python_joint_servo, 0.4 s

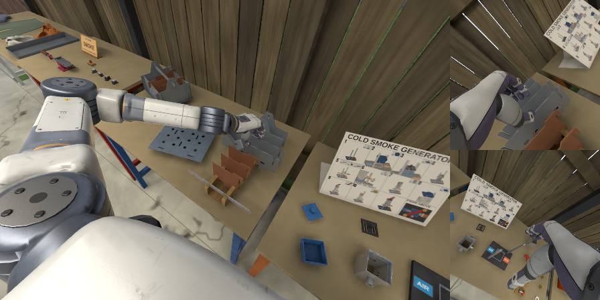R joints -43 80 89 118 93 -98 18, 363 -468 508, 0 0 -100, 100 0 0, 96, tips 15 -12 123, 21 106 124, 4 106 125, -13 107 122, -28 104 102. L joints 74 65 -95 118 27 -35 61, 557 203 229, 28 -13 -95, -87 39 -31, 30, tips 15 -23 125, 21 -67 125, 4 -69 126, -12 -69 122, -27 -71 110. Torso joints 809. Head 33 50. Camera 115 42 717, 54 35 -77, 54 -84 0
right.servo_j([-0.754, 1.391, 1.553, 2.066, 1.616, -1.718, 0.319])
right.gripper.move(0.096)
right.move_thumb(0.015, -0.012, 0.123)
right.move_index(0.021, 0.106, 0.124)
right.move_middle(0.004, 0.106, 0.125)
right.move_ring(-0.013, 0.107, 0.122)
right.move_little(-0.028, 0.104, 0.102)
left.servo_j([1.287, 1.136, -1.652, 2.060, 0.474, -0.610, 1.061])
left.gripper.move(0.030)
left.move_thumb(0.015, -0.023, 0.125)
left.move_index(0.021, -0.067, 0.125)
left.move_middle(0.004, -0.069, 0.126)
left.move_ring(-0.012, -0.069, 0.122)
left.move_little(-0.027, -0.071, 0.110)
torso.move(0.809)
head.move(0.574, 0.873)

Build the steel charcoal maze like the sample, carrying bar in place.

left.servo_j([1.289, 1.075, -1.662, 1.976, 0.535, -0.684, 1.063])
left.gripper.move(0.019)
left.move_thumb(0.016, -0.033, 0.123)
left.move_index(0.021, -0.062, 0.124)
left.move_middle(0.004, -0.065, 0.124)
left.move_ring(-0.012, -0.066, 0.122)
left.move_little(-0.027, -0.067, 0.110)
